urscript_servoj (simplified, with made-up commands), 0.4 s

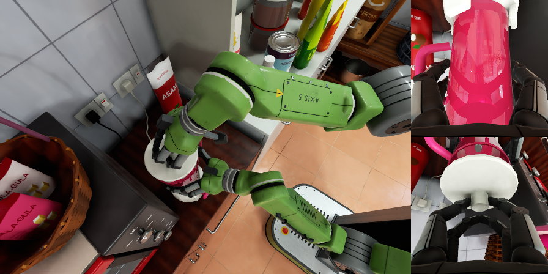R joints -43 82 7 25 148 94 67, 656 323 360, 46 35 -82, -60 80 0, 24, tips 19 -19 146, 18 21 146, -18 5 141, -18 -5 141. L joints 8 -14 41 99 151 70 78, 636 313 221, 88 26 -40, -29 96 0, 104, tips 18 61 148, 18 -59 147, -18 -62 147, -18 64 147. Torso joints 702. Camera 447 388 777, 32 -32 -89, -79 -61 -6
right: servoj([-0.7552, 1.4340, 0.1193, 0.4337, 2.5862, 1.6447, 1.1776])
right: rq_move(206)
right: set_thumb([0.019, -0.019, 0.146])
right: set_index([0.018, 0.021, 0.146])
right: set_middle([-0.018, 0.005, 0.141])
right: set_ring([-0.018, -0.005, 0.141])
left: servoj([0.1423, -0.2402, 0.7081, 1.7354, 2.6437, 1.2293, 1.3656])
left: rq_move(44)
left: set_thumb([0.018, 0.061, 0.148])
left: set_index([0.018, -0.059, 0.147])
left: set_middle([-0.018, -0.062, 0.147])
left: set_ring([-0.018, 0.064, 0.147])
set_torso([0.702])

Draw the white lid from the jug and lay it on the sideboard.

right: servoj([-0.7565, 1.4600, 0.1029, 0.4172, 2.5870, 1.6412, 1.1800])
right: rq_move(236)
right: set_thumb([0.019, 0.017, 0.125])
right: set_index([0.018, -0.028, 0.113])
right: set_middle([-0.018, -0.026, 0.119])
right: set_ring([-0.018, 0.026, 0.119])
left: servoj([0.1427, -0.2409, 0.7079, 1.7367, 2.6449, 1.2282, 1.3665])
left: rq_move(74)
left: set_thumb([0.018, 0.021, 0.146])
left: set_index([0.018, 0.002, 0.137])
left: set_middle([-0.018, 0.002, 0.137])
left: set_ring([-0.018, -0.002, 0.136])
